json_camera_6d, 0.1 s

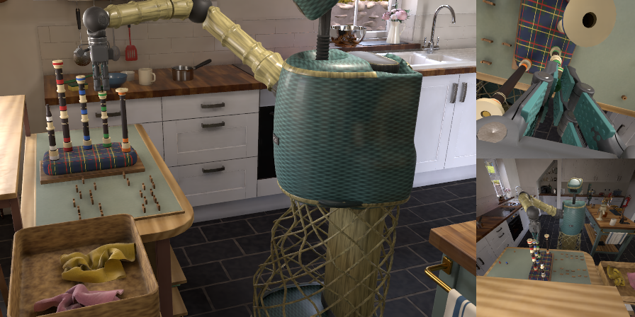R -491 -263 1843, -1 93 37, -33 -35 88, 8. Base. Camera 741, 1 -93 -36
{"arm": {"position": [-0.491, -0.263, 1.843], "rotation": [-0.943, 0.111, -0.315, -0.334, -0.350, 0.875], "gripper": 0.008}, "base": [0.000, 0.000, 0.000]}

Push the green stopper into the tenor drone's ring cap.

{"arm": {"position": [-0.491, -0.256, 1.847], "rotation": [-0.943, 0.112, -0.315, -0.334, -0.350, 0.875], "gripper": 0.000}, "base": [0.000, 0.000, 0.001]}
